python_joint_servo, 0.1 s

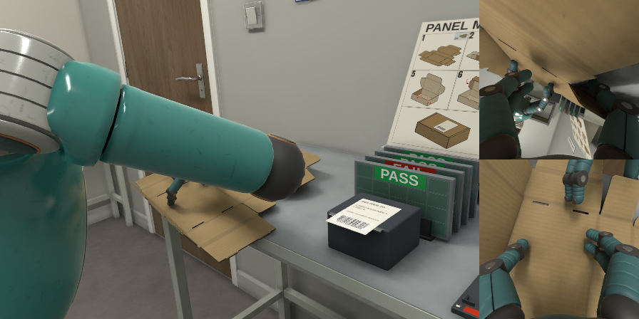R joints 73 29 -65 98 61 -53 70, 447 132 827, 14 62 -77, 96 9 25, 89, tips 0 -58 145, 12 49 147, -12 48 147. L joints 53 53 -31 69 -68 84 25, 511 215 832, -12 -77 -63, 95 9 -30, 86, tips 0 54 145, 12 -49 146, -12 -49 147. Torso joints 450. Base. Camera -35 -686 1192, 60 74 -31, 76 -65 -9
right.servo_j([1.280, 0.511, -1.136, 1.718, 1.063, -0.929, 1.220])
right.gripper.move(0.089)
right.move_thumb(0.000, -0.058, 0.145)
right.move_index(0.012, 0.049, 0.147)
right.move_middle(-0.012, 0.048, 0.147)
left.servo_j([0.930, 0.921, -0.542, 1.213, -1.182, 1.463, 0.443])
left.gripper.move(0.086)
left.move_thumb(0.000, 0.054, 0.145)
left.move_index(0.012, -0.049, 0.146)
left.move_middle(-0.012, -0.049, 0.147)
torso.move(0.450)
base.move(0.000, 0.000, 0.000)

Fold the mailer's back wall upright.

right.servo_j([1.294, 0.477, -1.111, 1.554, 1.308, -0.949, 1.071])
right.gripper.move(0.078)
right.move_thumb(0.000, -0.046, 0.147)
right.move_index(0.012, 0.050, 0.146)
left.servo_j([0.915, 0.925, -0.535, 1.254, -1.195, 1.416, 0.462])
left.gripper.move(0.081)
left.move_thumb(0.000, 0.048, 0.146)
left.move_index(0.012, -0.049, 0.147)
left.move_middle(-0.012, -0.049, 0.146)
